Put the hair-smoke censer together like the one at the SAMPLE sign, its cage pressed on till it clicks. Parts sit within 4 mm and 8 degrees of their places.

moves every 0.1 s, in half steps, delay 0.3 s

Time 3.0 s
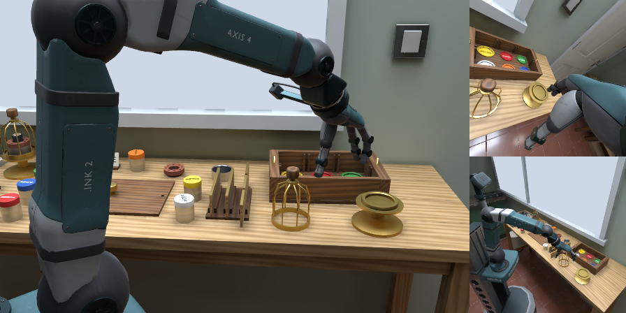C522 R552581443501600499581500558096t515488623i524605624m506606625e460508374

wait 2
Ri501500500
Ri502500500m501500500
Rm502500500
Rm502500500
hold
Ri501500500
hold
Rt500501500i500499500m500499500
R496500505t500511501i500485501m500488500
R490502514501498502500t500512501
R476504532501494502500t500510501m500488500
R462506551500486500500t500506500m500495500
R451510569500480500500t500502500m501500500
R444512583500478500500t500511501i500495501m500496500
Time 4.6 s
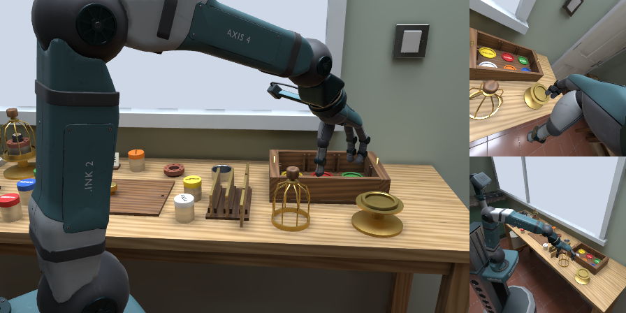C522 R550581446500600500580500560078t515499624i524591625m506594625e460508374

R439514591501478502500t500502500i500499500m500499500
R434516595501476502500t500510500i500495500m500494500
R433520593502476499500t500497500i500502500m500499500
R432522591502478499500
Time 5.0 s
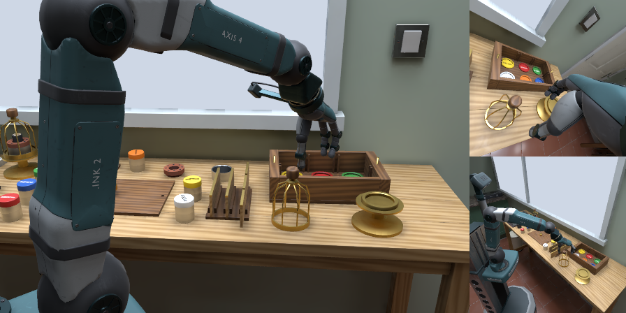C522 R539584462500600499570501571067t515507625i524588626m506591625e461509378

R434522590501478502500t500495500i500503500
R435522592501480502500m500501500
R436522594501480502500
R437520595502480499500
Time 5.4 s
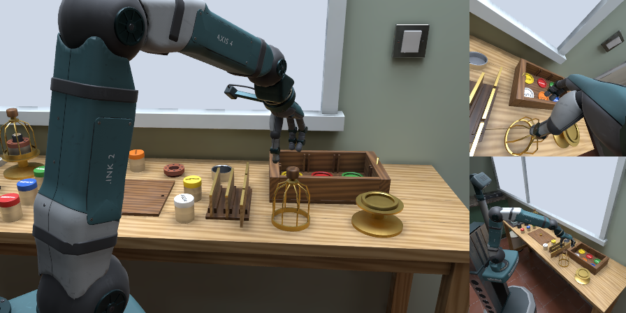C522 R527588480500600499557500582070t515505625i524589626m506589625e464510386

R440522596502482499500
R442524595501482502500
R439528591501484502500
R436532586503484500500
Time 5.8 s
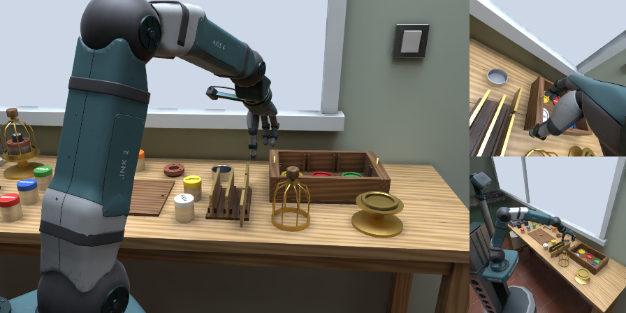C522 R515592500500600500545500589071t515504625i524590626m506590625e466514397

R436538576502484499500
R438542565500486500500
R447544549501490502500
R458542534503492500500
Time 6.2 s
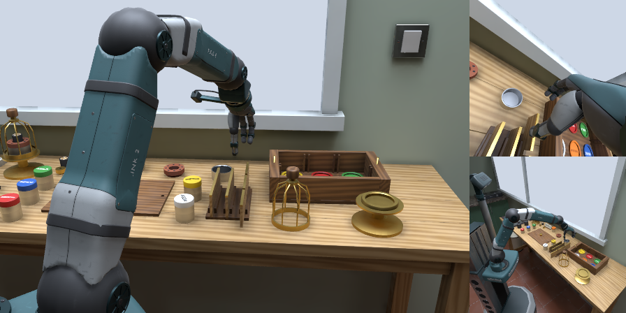C522 R503599517500600499534500594071t515504625i524590626m506590625e467521410

R471532521502494499500
R482522510
R492512503
R497506500500500500500
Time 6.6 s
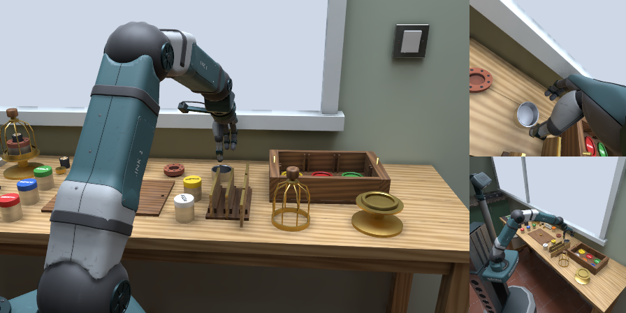C522 R494608525500600500528500596071t515504625i524590626m506590625e466525417

hold
hold
R500500500
R499506498
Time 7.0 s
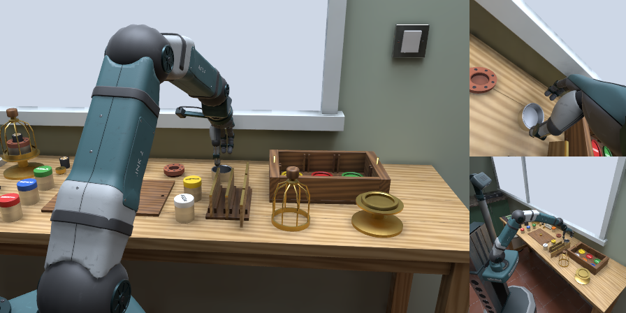C522 R493609526500600500528500596071t515504625i524590626m506590625e465526418

R498516497
R497528495
R495536493
R497538495
R499532498
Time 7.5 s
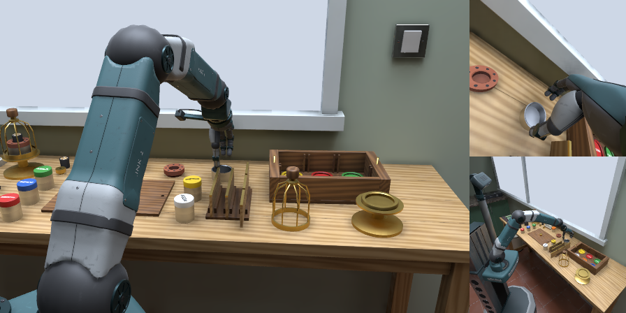C522 R492612525500600500528500596071t515504625i524590626m506590625e466526418

R502522499
R502514499
hold
hold
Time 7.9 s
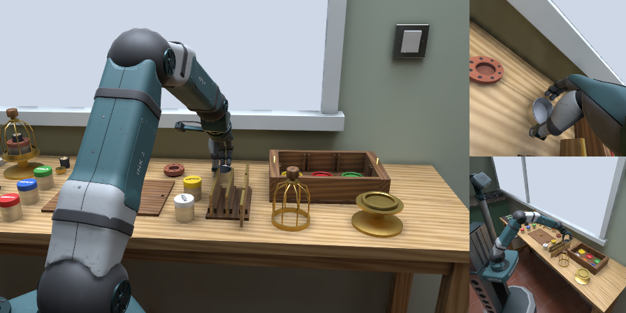C522 R492619525500600500528500596071t515504625i524590626m506590625e466527420

hold
Rt500503500i500496500m500495500
hold
Rm500495500
Rt500503500i500496500m500495500
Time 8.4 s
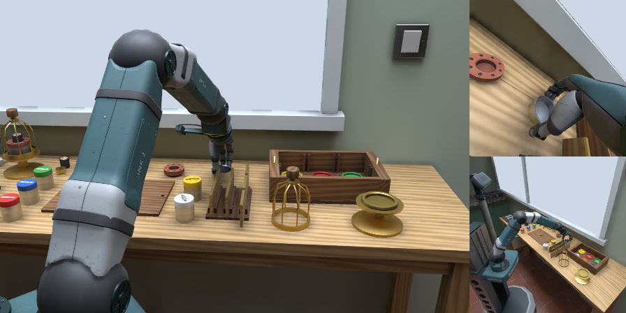C522 R492620525500600500528500596070t515504625i524589626m506589625e466528420

Ri500496500m500495500
Rt500503500i500496500m500495500
Rt500503500i500496500m500495500
Rt500503500i500495500m500495500
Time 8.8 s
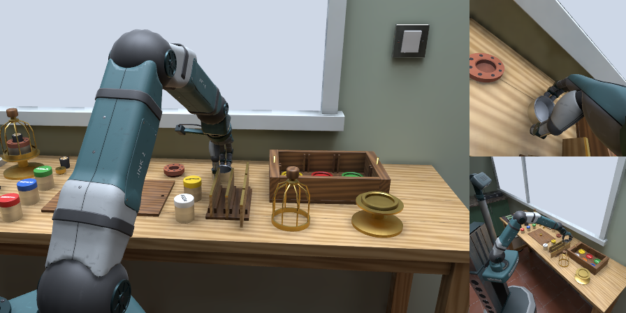C522 R492620525500600500528500596060t515508625i524584626m506582625e466528420

Rt500503500i500495500m500495500
Rt500499500i500495500m500500499
Ri500494500m500501500
Rt500504499i500498499m500497499
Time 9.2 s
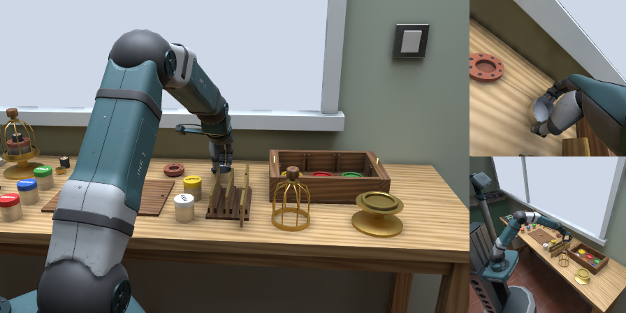C522 R492620525500600500528500596054t515509625i524579626m506578626e466528420

Rt500514499i499496499m500493499
Rt501522498i499493499m500490498
R500494500t501521498i499491499m500490498
R500482500t501521497i499489498m500488497
R504460495
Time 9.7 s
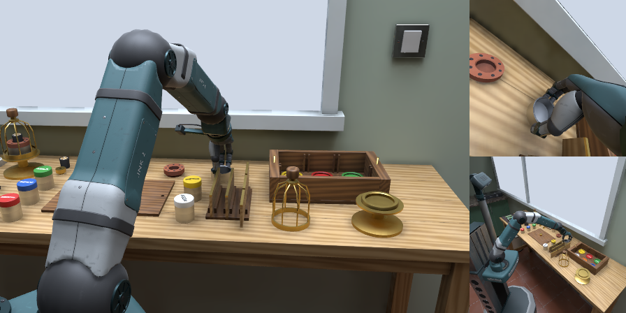C522 R492620525500600500528500596052t515510624i524577625m506577625e466528420

R509434489500502500500
R521416478500506500500
R535410463500508500500
R552420449500512500500
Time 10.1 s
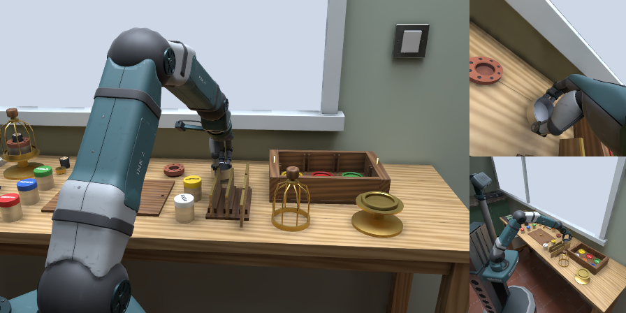C522 R493614524500600500528500596051t515510624i524576625m507576625e466525417

R567436439500516500500
R579454432500518500500
R587470432500518500500
R591484431498520501500
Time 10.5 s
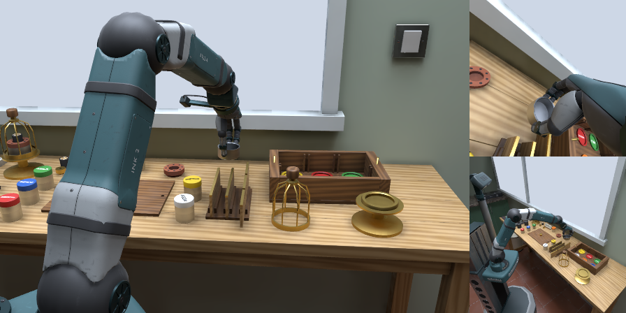C522 R501597516500600500534500594051t515510624i524576625m507576625e466518406

R597492432498522501500
R599498433500522500500
R601502434499520498500
R600506437499520498500t502522497
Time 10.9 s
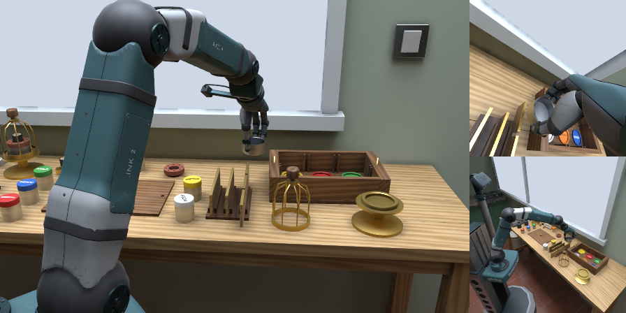C522 R518592502500600500548500588050t515510624i524576625m507576625e468515399

R601510439500522500500
R601512439500522500500
R601512439500520500500
R601514439499520498500
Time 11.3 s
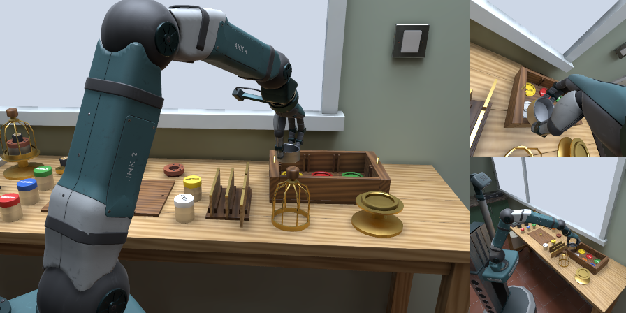C522 R538592489500600500561500580050t515510624i524576625m507576625e473515396

R600512437500520500500
R598512438500520500500
R594512442500518500500
R579514449500516500500
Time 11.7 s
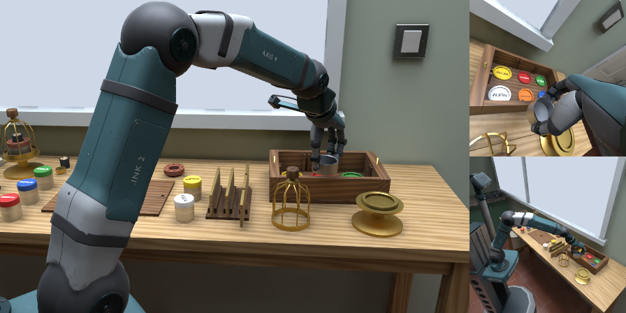C522 R558595477500600500572500569050t515510624i524576625m507576625e480518395

R565514460499512498500
R545512471500508497500
R528512481
R515506490500502500500
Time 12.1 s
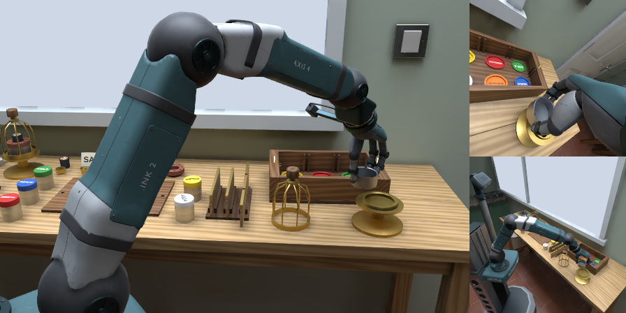C522 R576598466499600500580501560050t515510624i524576625m507576625e488521395

R507502495500502500500
hold
R500500497
hold
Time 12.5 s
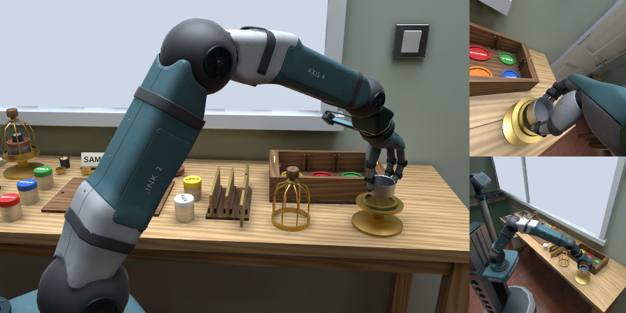C522 R581600463500600500582500557050t515510624i524576625m507576625e490522395

hold
hold
R498504501
R498510501
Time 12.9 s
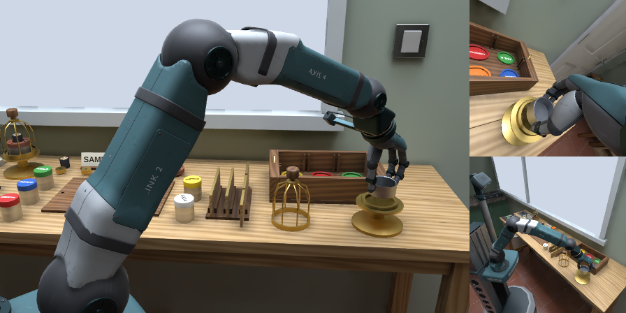C522 R581600462500600500582500557050t515510624i524576625m507576625e490522394

R499516498
R499518498
R499518498
R500514500
R500510500
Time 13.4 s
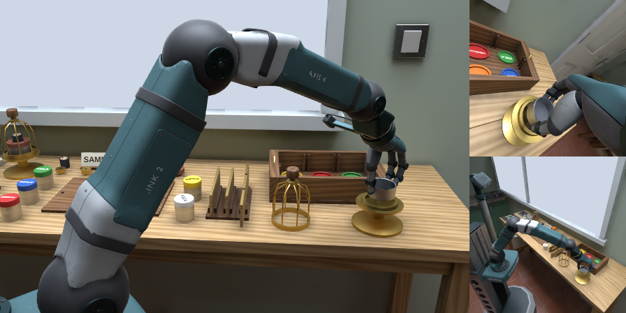C522 R581602462500600500582500557050t515510624i524576625m507576625e490522395

R500508500
R500506500
R500504500
hold
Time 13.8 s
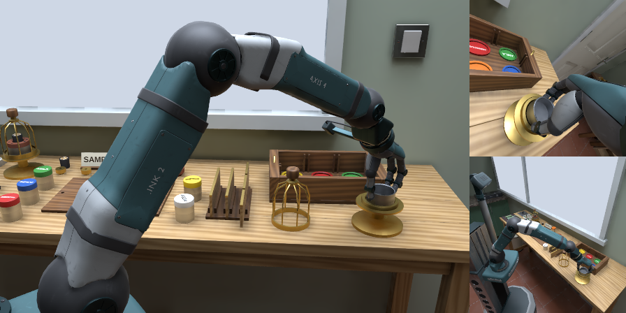C522 R581605462500600500582500557050t515510624i524576625m507576625e491523395

hold
Rt501511500i500495500m500494499
Rt500499500i500499500m500499500
Rt500498500i500502500m500502500
Rt500496500i500504500m500504500
Rt500495500i500510500m500510500
hold
Rt500501500i500505500m500505500
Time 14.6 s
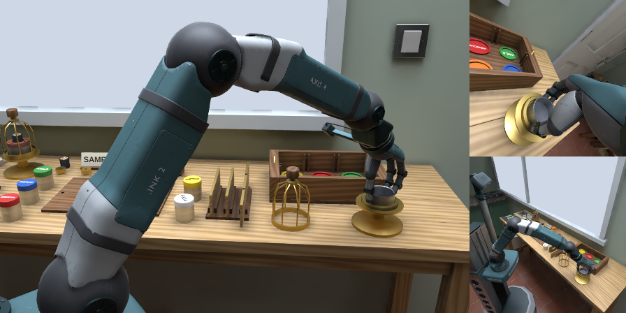C522 R581606462500600500582500557056t516507624i524578625m507578625e491523395

hold
hold
hold
hold
R500488500t499497500i500504500m500504500
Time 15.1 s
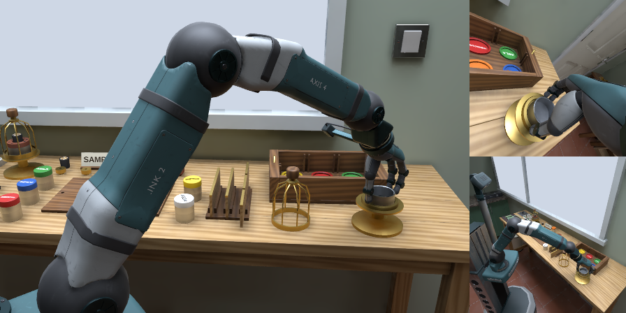C522 R581606462500600500582500557064t516507624i524586625m507586625e491523395

R500474500
R495462503500498500500
R489460508
R466466521500492500500
R441472538500488500500
R419480552500484500500
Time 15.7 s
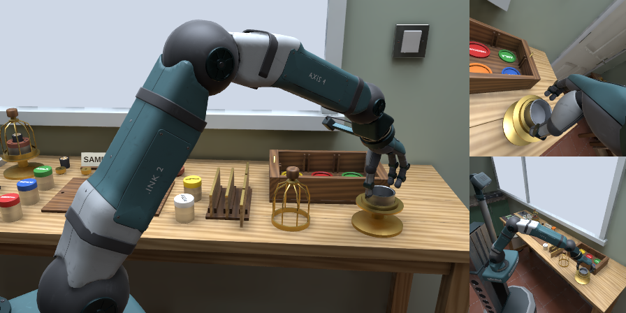C522 R580600463500600500582500557071t515504625i524589626m507590625e489521394

R409484559500482500500
R403488560500480500500
R403492563500480500500
R401494564498478501500
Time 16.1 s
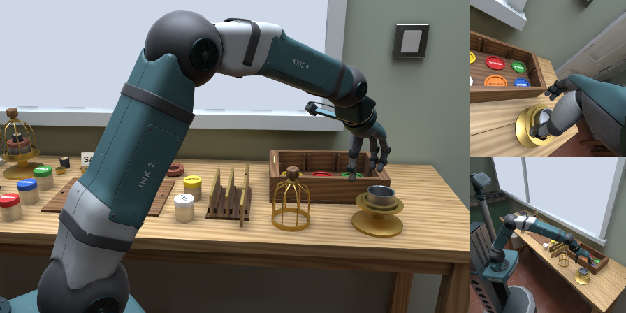C522 R567595471500600500576500565071t515504625i524590626m507590625e482518394

R401498564498478501500
R398500564501478502500
R397500562501480502500
R399502561501478502500
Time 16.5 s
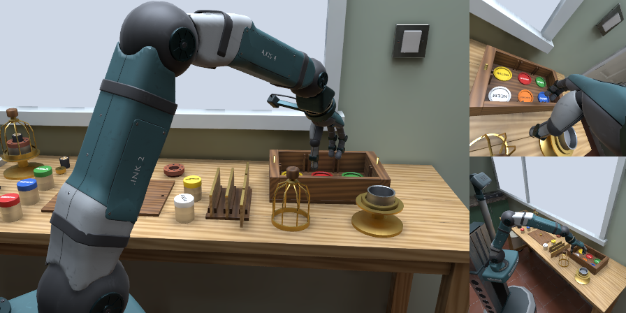C522 R548594484500600500565500576071t515504625i524590626m507590625e475516396

R398504559500478500500
R395504556500478500500
R393502553501478502500
R391502550501478502500
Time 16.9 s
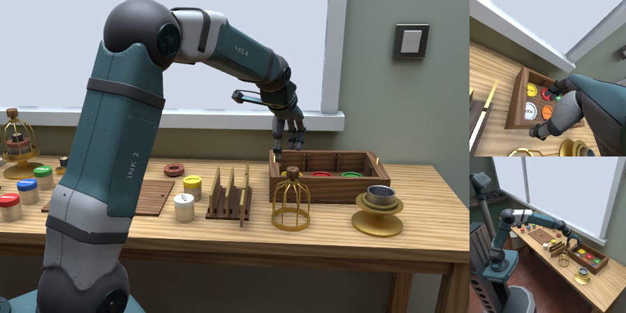C522 R528594496500600500553500585071t515504625i524590626m507590625e470516399

R388504546501478502500
R388506542500478500500
R388510539500478500500
R387514537501478502500
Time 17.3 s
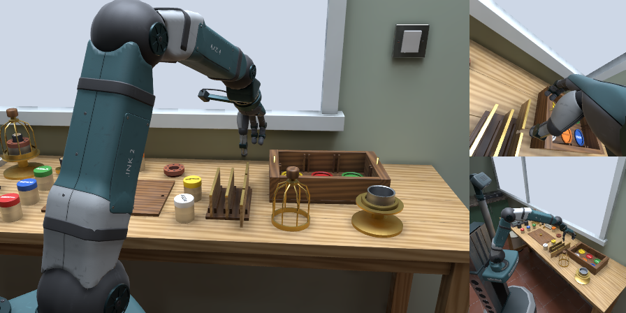C522 R506594507500600500539500592071t515504625i524590626m507590625e465516401

R389520536501480502500
R395528542501480502500
R400536548500482500500
R413544554500484500500
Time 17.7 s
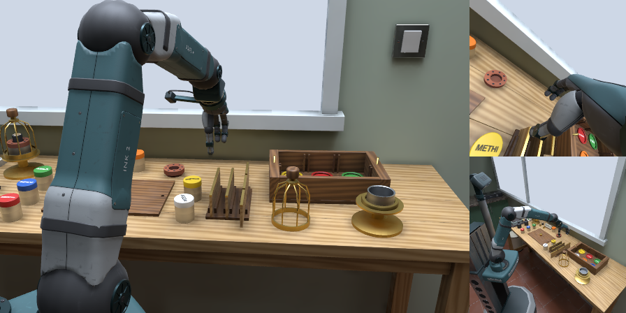C522 R484597515501600500524500597071t515504625i524590626m507590625e460517405

R427546556500486500500
R447544549500490500500
R464540540501494502500
R478530525
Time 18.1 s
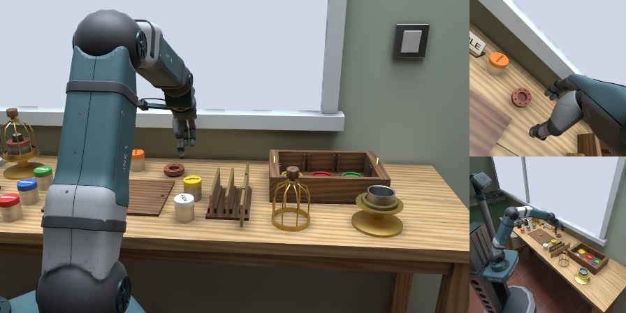C522 R465605525500600500511500599071t515504625i524590626m507590625e456523416

R489520512
hold
R500504500
R500500500
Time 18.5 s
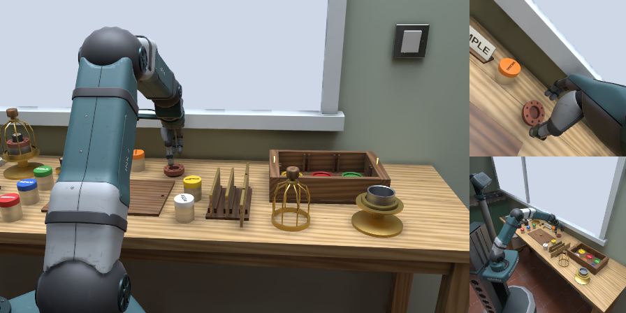C522 R459612533500600500507500600071t515504625i524590626m507590625e455527422

hold
hold
R502510499
R502520499
R502530499
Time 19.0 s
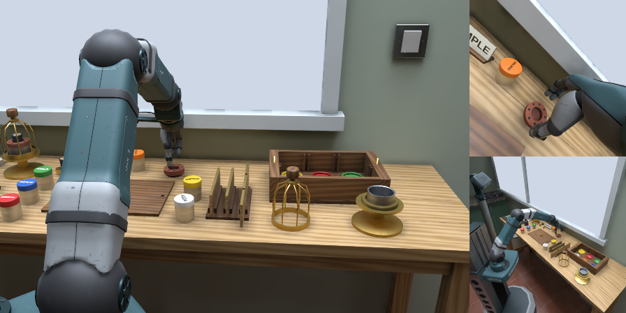C522 R458613533500600500507500600071t515504625i524590626m507590625e455528422

R500534500
R500530500
R500520500
hold
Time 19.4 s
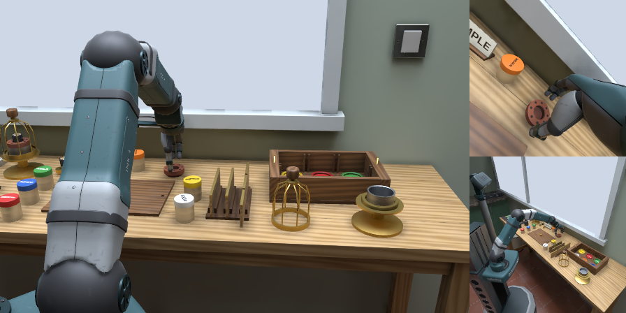C522 R459618533500600500507500600071t515504625i524590626m507590625e455529424

hold
hold
Rt500505500i500495500m500495500
hold
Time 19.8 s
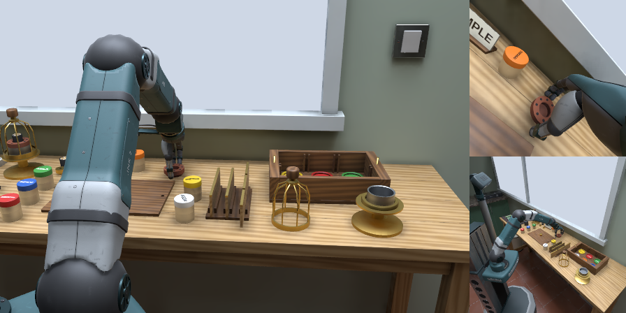C522 R458621533500600500507500600071t515504625i524590626m507590625e455530425

Rm500495500
Rt500504500i500495500m500495500
Rt500504500i500495500m500495500
Rt500504500i500495500m500495500
Rt500504500i500495500m500495500
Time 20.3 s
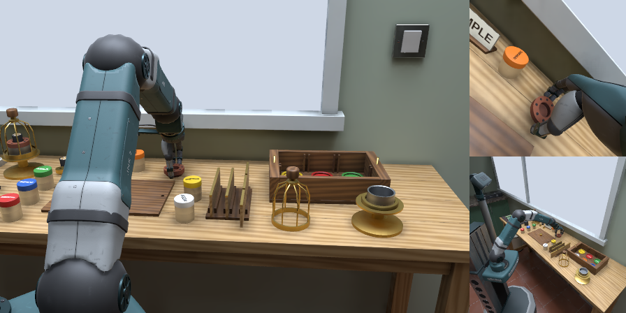C522 R458621533500600500507500600061t515508625i524585626m507585625e455530425

Rt500504500i500495500m500495500
Rt500500499i500499500m500499500
Rt500508499i499497499m500497499
Rt501516498i499494499m500494498
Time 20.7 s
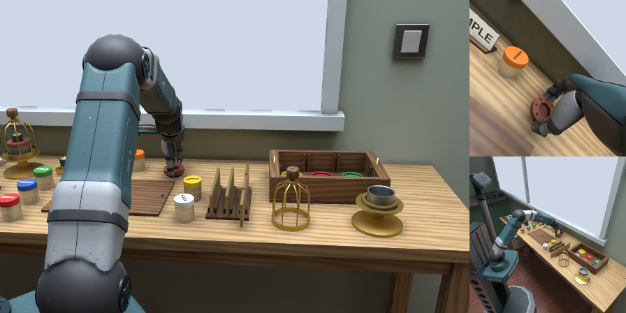C522 R458621533500600500507500600053t515511625i524579626m507579626e455530425

Rt501521498i499491499m500491498
R503494498
R507484495t501521497i499489499m499489498
R518468487500502500500
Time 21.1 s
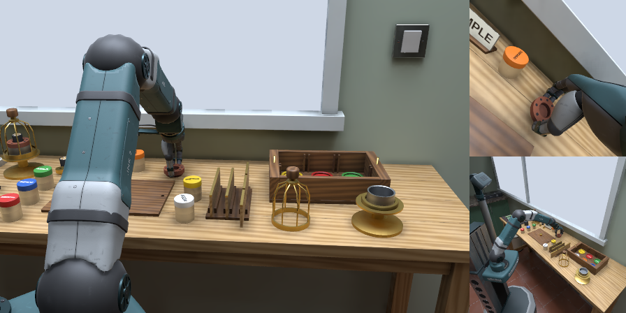C522 R458621533500600500507500600050t515513624i524578625m507579625e455530425

R538452474500506500500
R559440462500510500500
R571432455500514500500
R580434454500516500500
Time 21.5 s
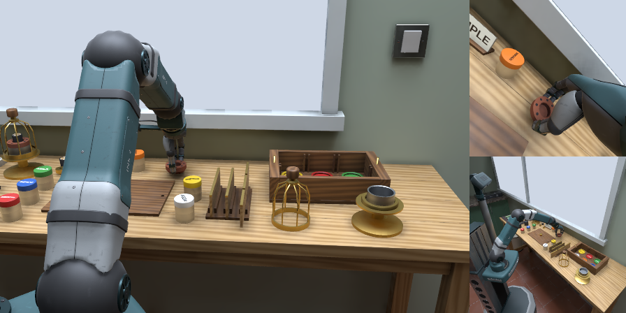C522 R462616530500600500509500600050t515513624i524578626m506579625e456526421

R586438452500516500500
R592446450499518498500
R597456450497518500500
R601466449497520500500
